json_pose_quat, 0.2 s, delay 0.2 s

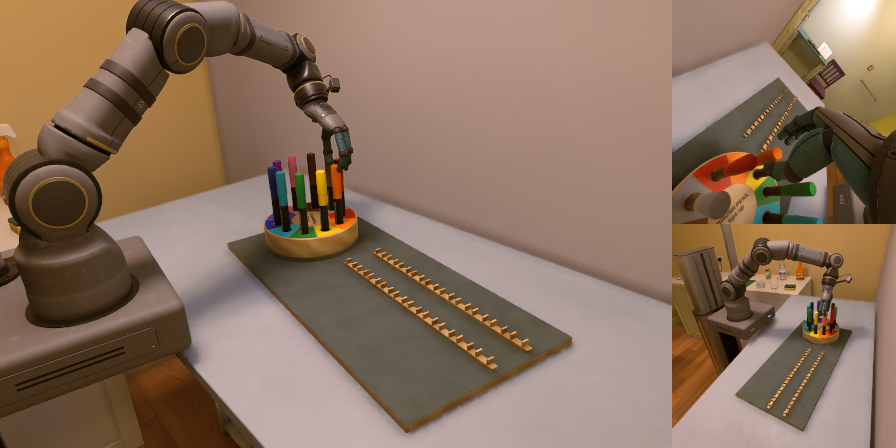R 531 78 185, 0 0 -100, 0 -100 0, 37, tips 13 15 104, 17 64 105, 3 66 105. Base. Camera 63 -745 474, 44 80 -40, 86 -51 -7
{"arm": {"position": [0.531, 0.078, 0.185], "rotation": [0.001, 1.000, -0.002, 0.000], "gripper": 0.037, "thumb": [0.013, 0.015, 0.104], "index": [0.017, 0.064, 0.105], "middle": [0.003, 0.066, 0.105]}, "base": [0.000, 0.000, 0.000]}

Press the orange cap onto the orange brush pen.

{"arm": {"position": [0.474, 0.068, 0.242], "gripper": 0.045, "thumb": [0.013, 0.011, 0.105], "index": [0.017, 0.068, 0.106], "middle": [0.003, 0.069, 0.105]}}
